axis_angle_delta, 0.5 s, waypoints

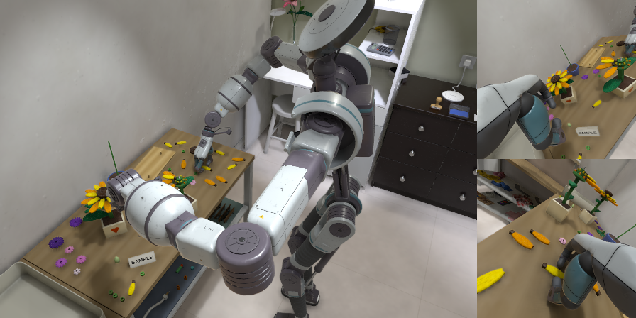R 584 -171 -1, -1 3 -100, 23 97 3, 13, tips 24 34 133, 26 82 135, 9 54 93. L 602 439 303, 0 0 -100, -87 49 0, 14, tips 24 -34 133, 26 -82 135, 9 -54 93. Base. Camera -27 1146 1271, 24 -73 -64, -95 -31 0

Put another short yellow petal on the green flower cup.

right position: 0.0 -0.1 -0.1; rotation: -0.31 -0.71 -0.63 0.1; gripper: 0.6; thumb: 0.0 0.5 0.0; index: 0.1 -0.5 0.0; middle: 0.0 0.0 0.0
left position: 0.0 0.0 0.0; thumb: -0.1 0.1 0.0; index: 0.0 0.0 0.0; middle: 0.0 0.0 0.0
base: 0.0 0.0 0.0
